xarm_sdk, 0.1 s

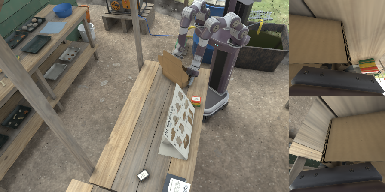R 519 -116 24, 53 -10 -84, -4 99 -14, 27. L 509 132 26, 51 14 -85, -4 99 13, 27. Base. Camera 1428 931 1288, -33 -56 -76, -80 59 -8
right.set_servo_cartesian([519.2, -115.5, 24.5, -170.3, 31.0, -172.6])
right.set_gripper_position(244)
left.set_servo_cartesian([508.6, 132.2, 25.7, 170.9, 31.0, 177.7])
left.set_gripper_position(247)
base.move(0.0, 0.0, 0.0)

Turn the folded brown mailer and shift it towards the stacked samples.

right.set_servo_cartesian([521.2, -117.0, 15.0, -169.8, 32.7, -172.1])
right.set_gripper_position(243)
left.set_servo_cartesian([511.3, 134.2, 23.0, 170.6, 32.5, 177.3])
left.set_gripper_position(242)
base.move(0.0, 0.1, 0.0)
